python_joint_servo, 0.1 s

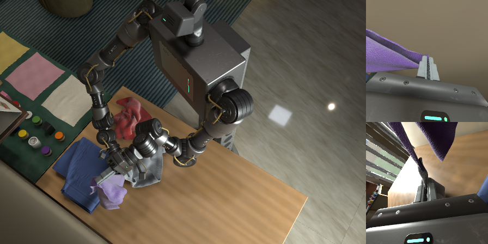R joints 56 16 -122 70 19 20 -86, 479 58 916, 7 94 -34, 83 -25 -51, 5. L joints 23 -9 -34 130 75 -56 32, 589 148 1269, 98 0 -18, 18 0 98, 4. Torso joints 935. Base. Camera 548 658 2482, -25 -38 -89, -81 59 -3
right.servo_j([0.984, 0.274, -2.135, 1.217, 0.340, 0.349, -1.496])
right.gripper.move(0.005)
left.servo_j([0.405, -0.153, -0.601, 2.263, 1.314, -0.976, 0.555])
left.gripper.move(0.004)
torso.move(0.935)
base.move(0.000, 0.000, 0.000)

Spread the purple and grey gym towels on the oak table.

right.servo_j([0.977, 0.275, -2.140, 1.214, 0.336, 0.349, -1.497])
right.gripper.move(0.000)
left.servo_j([0.406, -0.149, -0.605, 2.264, 1.306, -0.968, 0.571])
left.gripper.move(0.000)
